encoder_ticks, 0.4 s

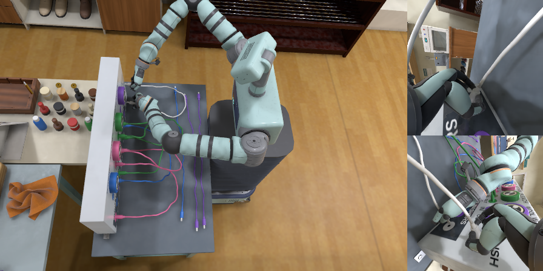R joints 116 68 -126 104 -20 9 71, 570 -177 159, 57 0 -82, 0 100 0, 5, tips 14 26 90, 15 49 92, 6 38 52. L joints 94 14 -99 68 59 -26 10, 571 -148 43, 57 0 -82, 0 100 0, 5, tips 15 -26 91, 15 -49 92, 5 -38 53. Torso joints 229. Base. Camera 413 654 1382, -13 -42 -90, -99 5 12
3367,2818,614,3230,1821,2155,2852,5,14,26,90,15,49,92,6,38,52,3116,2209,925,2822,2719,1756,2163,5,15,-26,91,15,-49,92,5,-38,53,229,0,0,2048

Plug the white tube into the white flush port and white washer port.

3345,2801,635,3193,1822,2172,2842,0,15,31,88,16,44,89,6,38,52,3120,2186,899,2763,2765,1802,2107,0,16,-32,88,16,-44,90,5,-38,53,229,0,0,2048
